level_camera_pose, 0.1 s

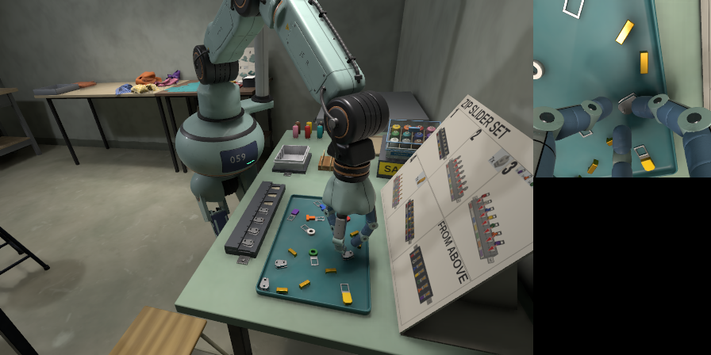R 127 389 429, -1 100 0, 49 0 -87, 22, tips 0 -19 147, 16 9 147, -17 10 146. Base. Camera 433, -4 48 88, 100 8 0
R532597357499600500549500413022t500500500i500500500m500500500 B500500500

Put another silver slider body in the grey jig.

R532598356499600500515500401022i501500500
